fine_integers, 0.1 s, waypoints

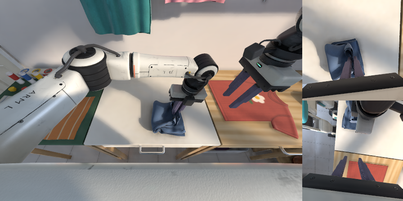R 371 -305 972, 0 0 -100, 100 0 0, 45. L 389 -122 843, 0 11 -99, 0 -99 -11, 10. Base. Head 0 54. Camera 143 0 1283, 58 0 -81, 0 -100 0
37140,-30548,97184,22225,22184,60,4525,38891,-12236,84349,-30326,65,37,998,0,0,0,3,9512

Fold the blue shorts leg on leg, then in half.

37136,-30545,97187,22222,22184,56,4525,38867,-13118,84350,-30675,66,36,3997,60,0,0,2,9405
